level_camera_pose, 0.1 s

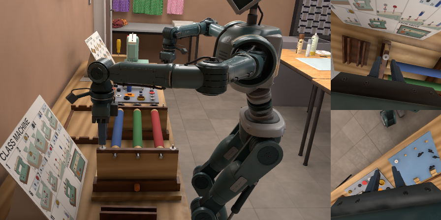R 36 455 1651, 0 100 0, -31 0 -95, 34. L -163 453 894, 0 100 1, -8 -1 100, 27. Base. Camera 651, 2 37 93, 100 -5 0
R509614663500600500469500405034 L459613474500600501492499600027 B500500500

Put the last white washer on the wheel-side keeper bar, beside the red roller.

R503625659500600500486500401034 L459611474500600501492499600027
